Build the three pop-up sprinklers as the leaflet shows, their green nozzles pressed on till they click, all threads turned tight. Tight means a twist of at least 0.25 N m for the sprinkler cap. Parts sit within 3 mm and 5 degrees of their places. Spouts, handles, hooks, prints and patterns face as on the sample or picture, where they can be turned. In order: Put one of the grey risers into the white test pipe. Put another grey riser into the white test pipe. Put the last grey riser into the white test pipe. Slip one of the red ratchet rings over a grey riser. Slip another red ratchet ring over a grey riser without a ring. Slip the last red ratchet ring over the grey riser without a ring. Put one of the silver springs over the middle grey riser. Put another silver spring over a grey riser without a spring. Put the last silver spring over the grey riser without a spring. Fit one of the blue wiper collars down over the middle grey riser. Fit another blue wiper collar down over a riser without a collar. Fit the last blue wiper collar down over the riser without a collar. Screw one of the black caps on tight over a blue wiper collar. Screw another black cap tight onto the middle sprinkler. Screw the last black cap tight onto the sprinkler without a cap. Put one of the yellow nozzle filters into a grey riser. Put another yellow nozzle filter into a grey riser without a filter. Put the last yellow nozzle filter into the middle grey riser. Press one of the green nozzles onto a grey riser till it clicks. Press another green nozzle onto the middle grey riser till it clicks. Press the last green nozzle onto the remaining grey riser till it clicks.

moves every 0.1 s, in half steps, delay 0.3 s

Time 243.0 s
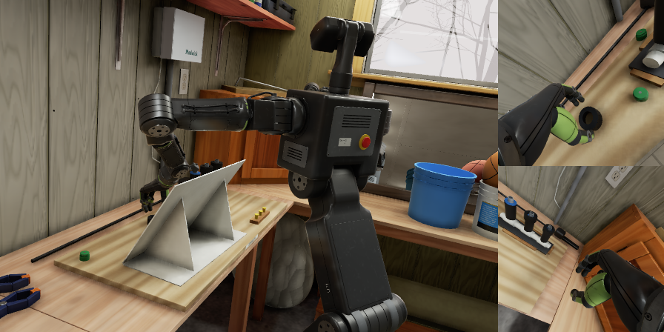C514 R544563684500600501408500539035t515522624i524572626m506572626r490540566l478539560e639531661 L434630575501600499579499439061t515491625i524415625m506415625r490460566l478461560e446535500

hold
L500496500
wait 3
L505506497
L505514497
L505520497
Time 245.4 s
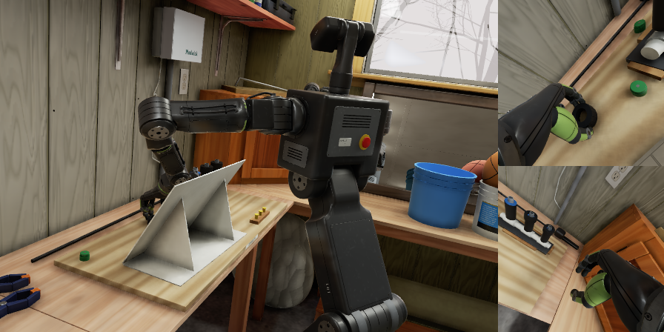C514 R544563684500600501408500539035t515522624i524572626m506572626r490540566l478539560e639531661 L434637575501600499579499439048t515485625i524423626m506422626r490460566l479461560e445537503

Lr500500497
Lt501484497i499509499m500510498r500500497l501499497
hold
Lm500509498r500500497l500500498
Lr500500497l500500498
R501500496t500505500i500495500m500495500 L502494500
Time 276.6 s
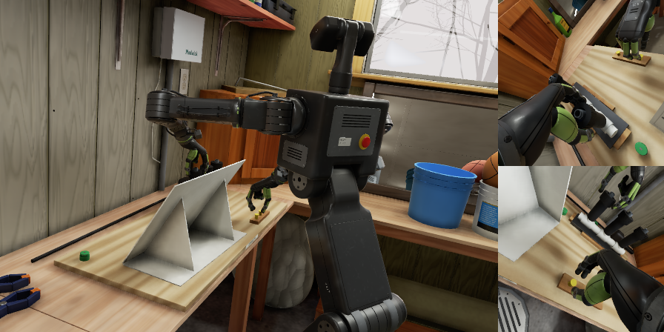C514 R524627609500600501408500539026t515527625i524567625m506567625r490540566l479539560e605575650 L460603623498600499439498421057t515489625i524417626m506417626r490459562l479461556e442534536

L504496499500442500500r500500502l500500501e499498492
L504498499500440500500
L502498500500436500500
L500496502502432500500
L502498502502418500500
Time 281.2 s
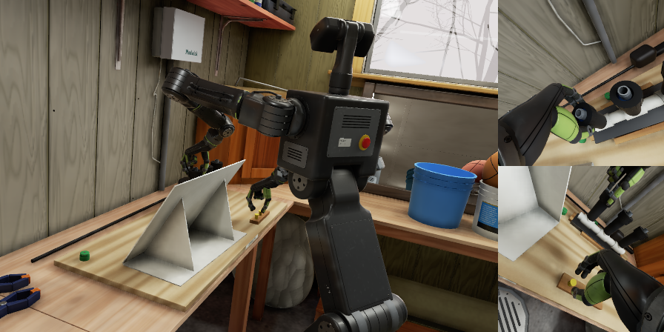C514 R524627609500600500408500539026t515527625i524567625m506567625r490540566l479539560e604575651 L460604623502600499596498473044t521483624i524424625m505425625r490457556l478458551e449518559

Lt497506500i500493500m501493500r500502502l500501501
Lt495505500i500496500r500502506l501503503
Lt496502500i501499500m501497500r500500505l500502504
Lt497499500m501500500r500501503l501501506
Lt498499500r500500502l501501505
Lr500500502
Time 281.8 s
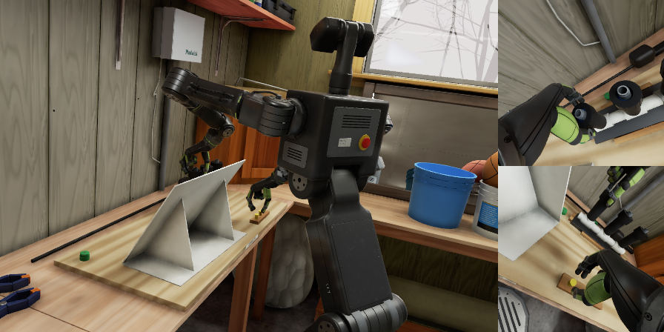C514 R524628610500600500408500539026t515527625i524567625m506567625r490540566l479539560e604576651 L460604623502600499596498472058t519490625i523417625m505418626r490459558l478459552e449518559

Lr500500502l500500502
Lr500500502
Lr500500502l500500501
R500504498 Lr500500502
R501512496
R501518496
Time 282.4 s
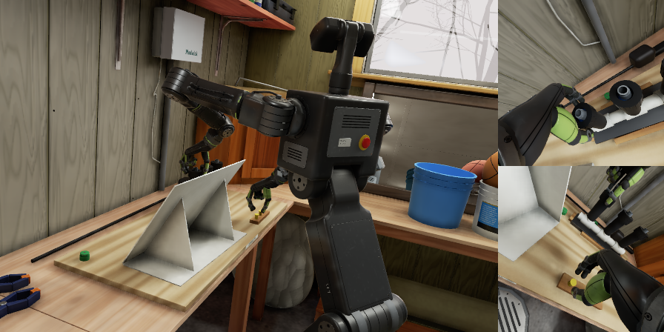C514 R524628609500600500408500539026t515527625i524567625m506567625r490540566l479539560e604576651 L460604623502600499596498472057t515489625i524417625m506417626r490459564l478461559e449518559

R500522498
R502522498
R502518498
R502510500
hold
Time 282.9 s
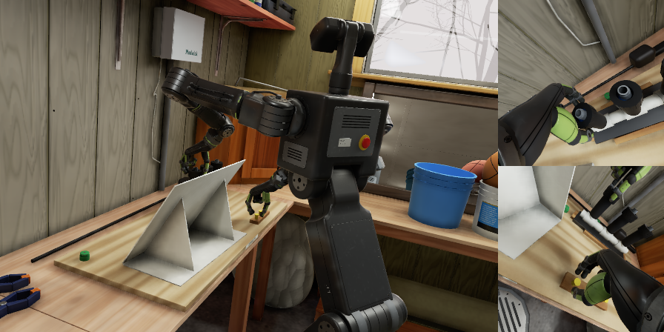C514 R523632609500600500408500539026t515527625i524567625m506567625r490540566l479539560e605577649 L460604623502600499596498472057t515489625i524417625m506417626r490459566l479461559e449518559

hold
Rt500503500i500498500m500498500
Rt500506500i500495500m500496500
Rm500496500
Rt500505500i500495500m500496500
R502498498t500501500i500500499m500496501
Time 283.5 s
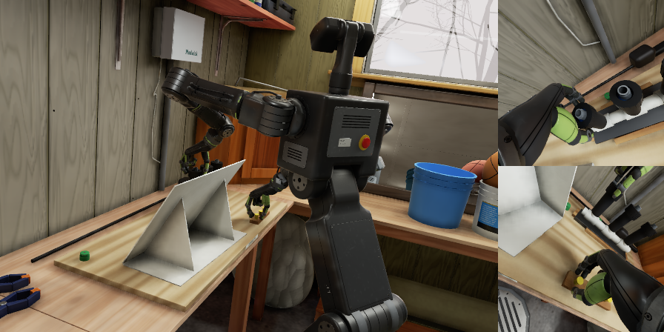C514 R524634609500600500408500539023t515528625i524566625m506566625r490540566l479539560e605578649 L460604623502600499596498472057t515489625i524417625m506417626r490459566l479461559e449518559

Ri500500499m500496500
Rt500499500m500495500
Rm500494500
Ri500501501m500495500
Rt500499500m500495500
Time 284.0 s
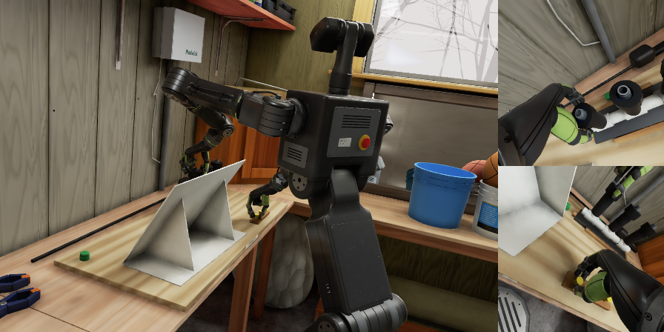C514 R524634609500600500408500539014t515533625i524564625m506559625r490540566l479539560e605578649 L460604623502600499596498472057t515489625i524417625m506417626r490459566l479461559e449518559

Rt500503499i499500500m500499499
Rt500507498i499498499m500499499r500500498l500500498
Rt500506499m500499499r500500497
Rr500500497l501500497
Rr500500497
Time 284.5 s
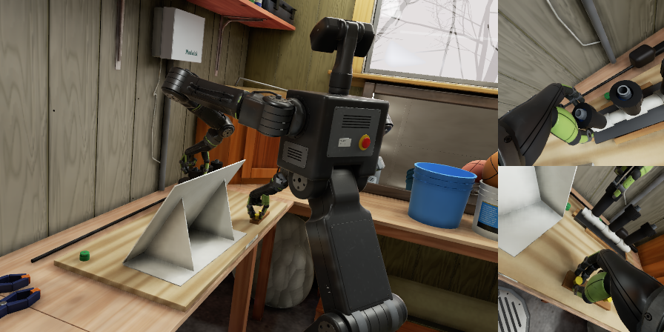C514 R524634609500600500408500539011t515533624i524564625m506553625r490540566l479539560e605578649 L460604623502600499596498472057t515489625i524417625m506417626r490459566l479461559e449518559

Rr500501498l501501498
hold
Ri500499500r500501499l500501499
hold
Rl500500499
R500498498t500502499m500499500
hold
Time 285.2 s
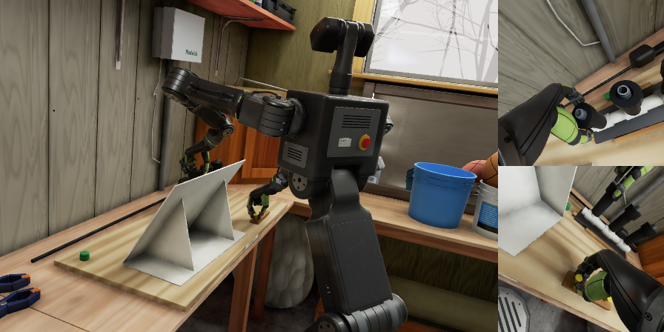C514 R524634609500600500408500539006t515537624i523563625m506552624r490541561l479540556e605578649 L460604623502600499596498472057t515489625i524417625m506417626r490459566l479461559e449518559

hold
R500486498 L504468499
R501470496 L501444490t500494500i500506500m500506500
R494454499i500499500e484480512 L484458459t500488500i500512500m500512500
R486446502e476474515 L467488424
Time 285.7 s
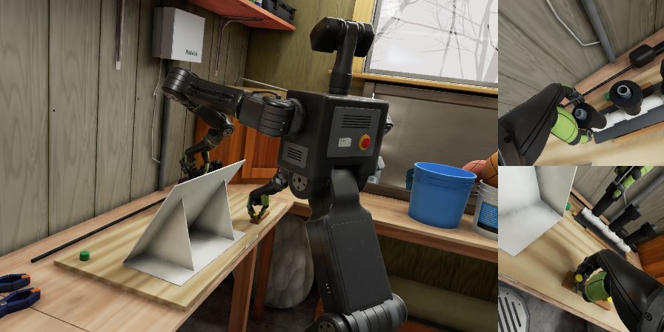C514 R524634609500600500408500539005t515537623i523563625m506552625r490541561l479540555e605578648 L460604623502600499596498472057t515489625i524417625m506417626r490459566l479461559e449518559

R473442504e468474513 L456506406t500493499i499503500m500504499e467522394
R463444504 L452516402t500498500i500502500m500502500e471546382
R456448510 L452522402t500494499i500505499m500505499e480546376
R454452513 L454522402t501484496i499511498m500510497r500500497l501500498e495544376
R454454513 L456522404500500502500t500496499i500503499m500502499r500501500l501500500e505542371
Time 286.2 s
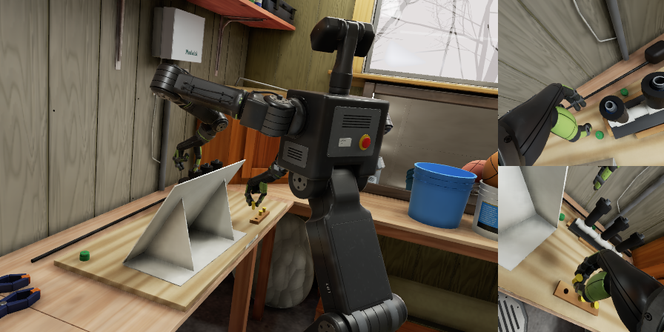C514 R519621610500600500408499539004t515538623i523562625m506552625r490541561l479540555e600574651 L453598607502600499596498472035t515478624i524428626m506428625r490459566l479461559e443516542

R454456513 L456522404t499505501i500496501m500496501l500500501e517534375
R452458513 L456524404r500500502l500500501e530526383
R450460513 L454524404
R448462512 L454526402
R445460514 L454524402
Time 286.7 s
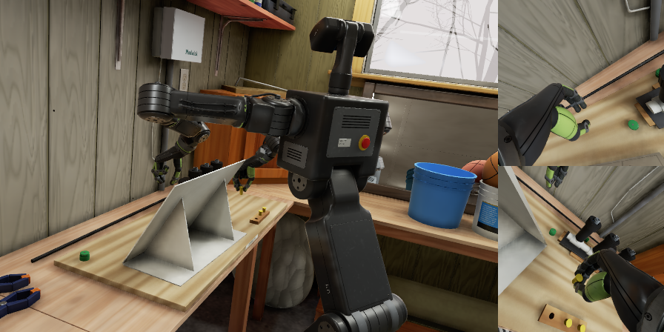C514 R506609613500600501408500539004t515538623i523562625m506552625r490541561l479540555e589567653 L439604581501600500596498472027t515473624i524431625m506431625r490460565l479461560e443528507

R447462514 L456524404
R447464514 L456524404
R447464514 L456526404
R445466516 L456526404
R445466516 L456526406
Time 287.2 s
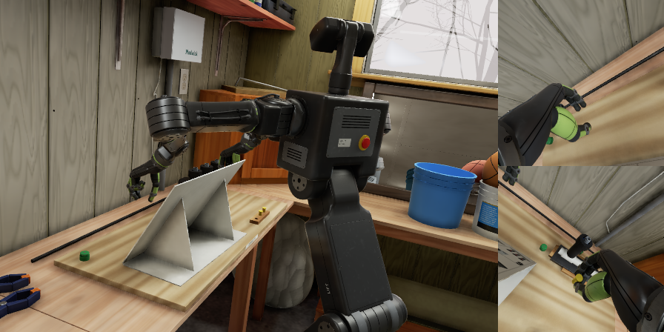C514 R490599617500600500408500539004t515538623i523562625m506552625r490541561l479540555e578560651 L426612554502600500596498472032t514477624i523430626m506430625r490460566l479461560e456533479

R445468514e458466484 L456528404
R443468514e458450486 L456528406
R443470516e456438485 L457528407
R445474514e460434484 L457530407
R449478515e465442480 L457530409
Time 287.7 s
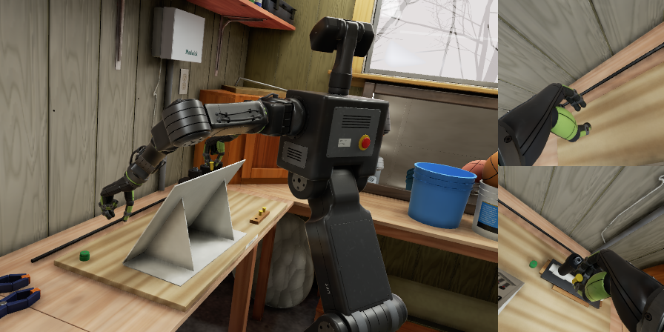C514 R475590621500600500408500539004t515538623i523562625m506552625r490541561l479540555e567553647 L414620528502600500596498472032t514477624i523430626m506430625r490460566l479461560e469532465

R460484512e467464477 L465528424
R472494508e479484481 L476526444
R488498502e486498486 L488514470
L500502490500500502500
L504496501
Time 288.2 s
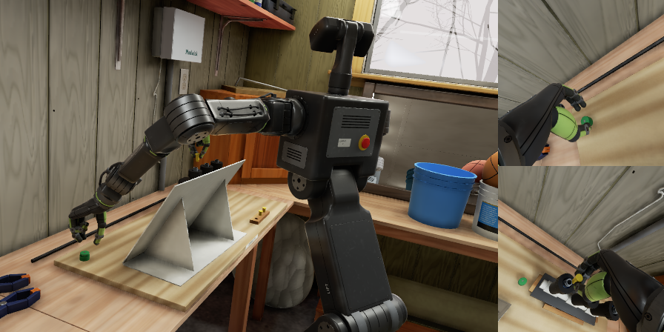C514 R461585624500600500408500539004t515538623i523562625m506552625r490541561l479540555e557538643 L402629505502600500596499472032t514477624i523430626m506430625r490460566l479461560e471529464

hold
hold
hold
R508502503493500509500
R513506506487500518500
R515514506490500513500
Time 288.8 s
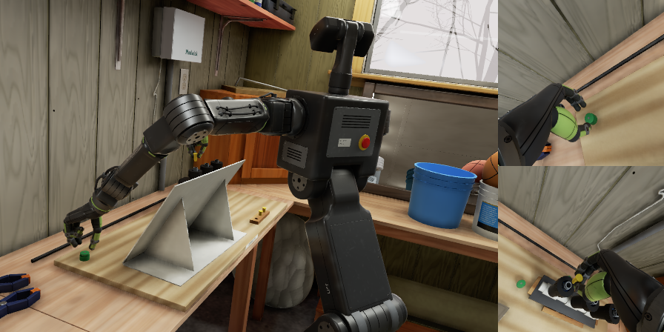C514 R460585624500600500408500539004t515538623i523562625m506552625r490541561l479540555e555538641 L401630503501600500596499472032t514477624i523430626m506430625r490460566l479461560e470530464

R508518501
R502522498
R501520496
R502518498
R504514501
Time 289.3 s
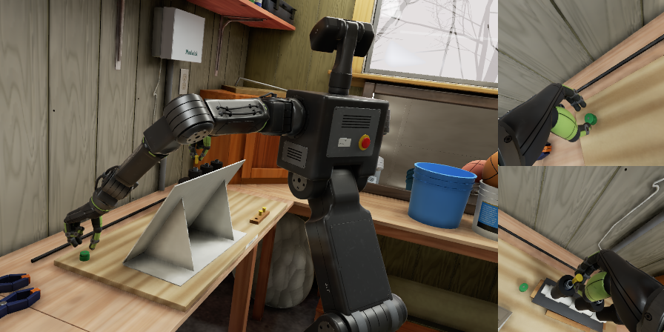C514 R461588625492599494408495539004t515538623i523562625m506552625r490541561l479540555e560543645 L401630503501600500596499472032t514477624i523430626m506430625r490460566l479461560e470530464

hold
R504500501
hold
hold
R502502500500500502500
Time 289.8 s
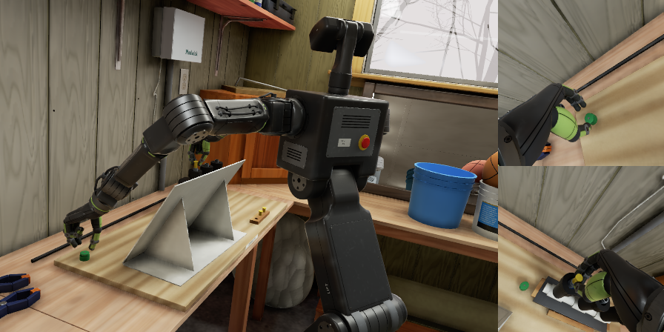C514 R461593625492599494408495539004t515538623i523562625m506552625r490541561l479540555e560546645 L401630503501600500596499472032t514477624i523430626m506430625r490460566l479461560e470530464

R502508500
hold
Rt500499500i500501500m500501500
Rt500496500i500504500m500504500
Rt500495500i500505500m500505500
